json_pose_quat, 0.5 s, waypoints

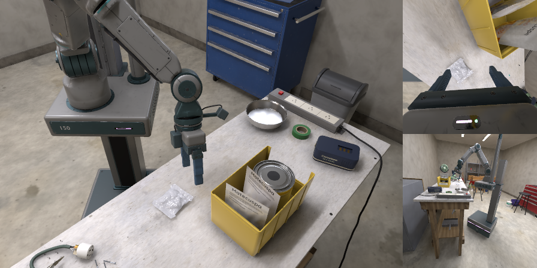R 423 373 1001, 34 6 -94, 87 35 34, 92. Camera 933 396 1589, -74 0 -67, -1 100 1
{"arm": {"position": [0.423, 0.373, 1.001], "rotation": [0.126, 0.558, 0.811, 0.123], "gripper": 0.092}}

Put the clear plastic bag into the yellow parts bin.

{"arm": {"position": [0.428, 0.333, 0.955], "rotation": [0.228, 0.366, 0.900, -0.055]}}
